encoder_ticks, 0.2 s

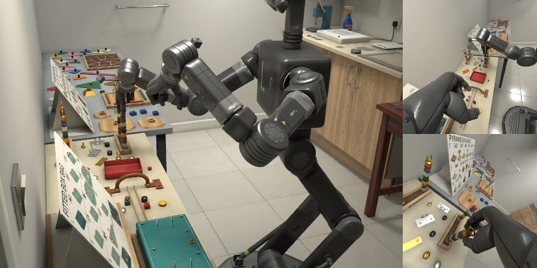R joints 55 -2 -9 68 -35 -115 69, 590 -256 184, 0 0 -100, 19 -98 0, 17, tips 15 30 124, 24 61 126, 6 63 126, -10 43 56, -22 42 51. L joints 74 52 -39 99 103 -91 15, 431 204 375, -27 -28 -92, -76 65 2, 29, tips 15 -16 124, 15 -78 125, 6 -44 74, -10 -41 66, -22 -39 59. Torso joints 345. Base. Camera 525 1438 826, -14 -90 -41, -99 15 1
2679,2020,1947,2822,1653,735,2835,17,15,30,124,24,61,126,6,63,126,-10,43,56,-22,42,51,2893,2642,1609,3178,3220,1010,2214,29,15,-16,124,15,-78,125,6,-44,74,-10,-41,66,-22,-39,59,345,0,0,2048

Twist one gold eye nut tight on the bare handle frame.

2656,2049,1919,2880,1708,751,2770,20,15,28,124,24,63,126,6,65,126,-10,43,56,-21,41,52,2896,2641,1609,3178,3221,1009,2215,30,15,-16,124,15,-77,125,6,-43,74,-10,-41,65,-21,-39,59,344,0,0,2048
